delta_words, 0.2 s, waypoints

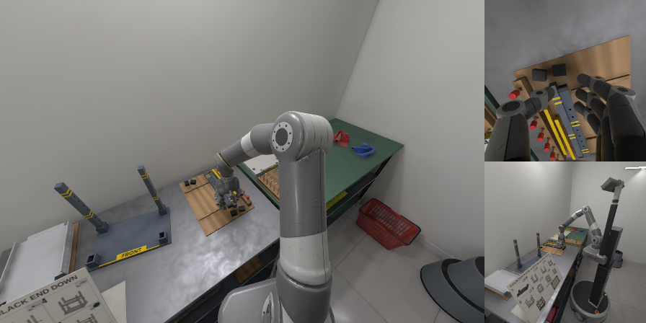R -69 714 540, 0 100 0, -97 0 -25, 38, tips 0 -32 176, 30 30 178, 0 29 178, -30 29 178. Base. Camera 805, 0 64 77, 100 0 0

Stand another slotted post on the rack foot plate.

R right 8 down 3 near 8 ccw 12 close 1t500500501i500500500m500500500r500501501 B500500500
